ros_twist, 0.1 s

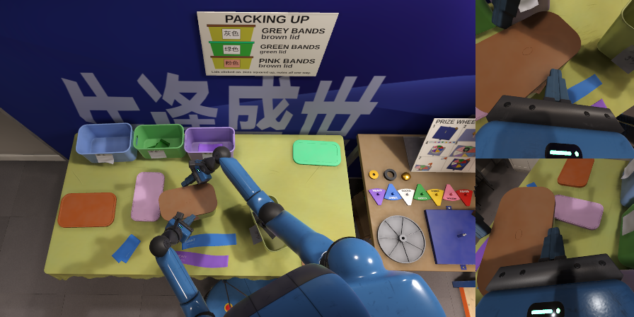R 633 86 922, -2 81 -58, 100 5 4, 0. L 480 118 921, 38 -59 -72, -87 -48 -7, 0. Base. Camera 152 59 2247, 34 -16 -93, -42 -91 0

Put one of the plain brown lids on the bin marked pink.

right_twist: {linear: {x: 0.001, y: 0.013, z: -0.038}, angular: {x: -0.33, y: -0.01, z: 0.00}}
right_gripper: {position: 0.000}
left_twist: {linear: {x: 0.001, y: 0.020, z: -0.035}, angular: {x: -0.27, y: 0.07, z: 0.00}}
left_gripper: {position: 0.000}
cmd_vel: {linear: {x: 0.000, y: 0.000}, angular: {z: 0.00}}
